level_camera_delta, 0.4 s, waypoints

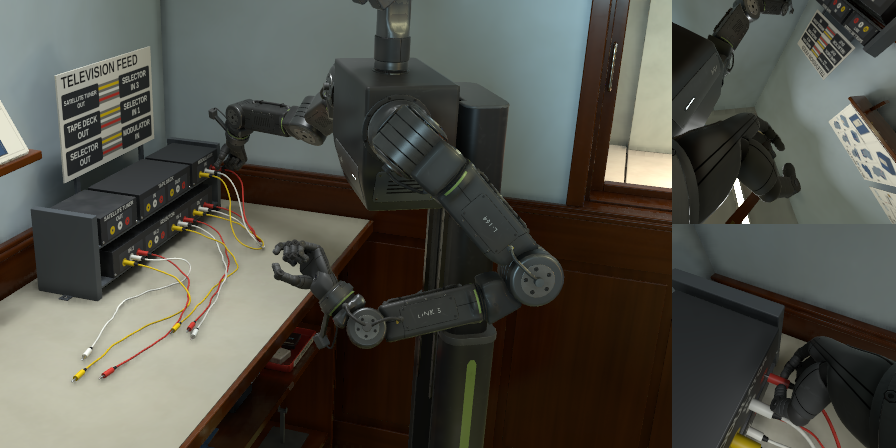R -301 752 2343, -53 83 -18, 31 39 87, 3, tips 14 27 91, 16 48 92, 5 38 53, -9 36 47, -19 35 43. L -91 601 1403, -89 -41 -21, 2 43 -90, 11, tips 14 -23 91, 14 -56 92, 6 -37 63, -8 -34 56, -18 -33 50. Base. Camera 892, 1 36 93, 100 -3 0

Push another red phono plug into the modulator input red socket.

R499500500500500500510t500493500i499507500m500499504r500498503l500500502 L500500500500500500500t500501500i500500500m500500500r500500499l501500499 B500500500
